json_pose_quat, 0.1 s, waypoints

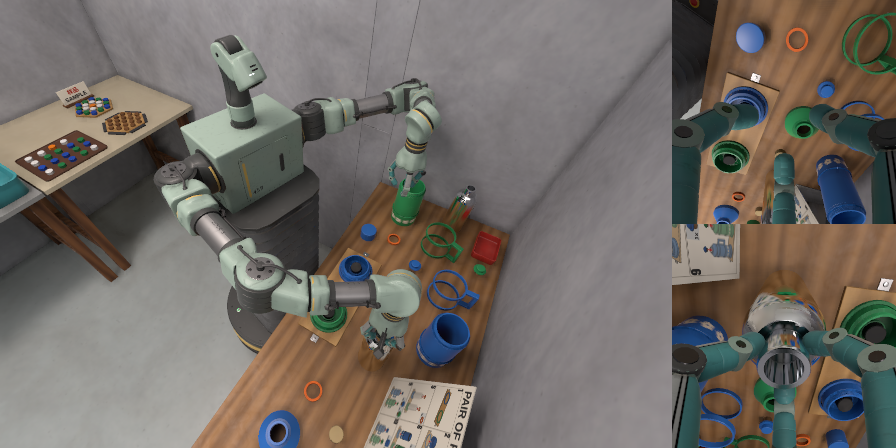R 610 -44 223, 0 0 -100, -99 13 0, 34, tips 0 -25 146, 22 12 146, -21 13 146. L 370 330 344, 0 -1 -100, 40 92 0, 46, tips 0 31 147, 27 -16 147, -27 -15 147. Base. Camera 698 -355 1025, -42 47 -78, 71 70 4
{"right": {"position": [0.610, -0.044, 0.223], "rotation": [0.000, 0.658, -0.753, 0.001], "gripper": 0.034, "thumb": [0.000, -0.025, 0.146], "index": [0.022, 0.012, 0.146], "middle": [-0.021, 0.013, 0.146]}, "left": {"position": [0.370, 0.330, 0.344], "rotation": [0.002, 0.206, 0.979, -0.003], "gripper": 0.046, "thumb": [0.000, 0.031, 0.147], "index": [0.027, -0.016, 0.147], "middle": [-0.027, -0.015, 0.147]}, "base": [0.000, 0.000, 0.000]}

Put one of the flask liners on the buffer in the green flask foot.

{"right": {"position": [0.596, -0.044, 0.263], "gripper": 0.020, "thumb": [0.000, -0.011, 0.140], "index": [0.003, 0.002, 0.136], "middle": [-0.002, 0.001, 0.136]}, "left": {"position": [0.369, 0.330, 0.343], "index": [0.026, -0.016, 0.147]}}
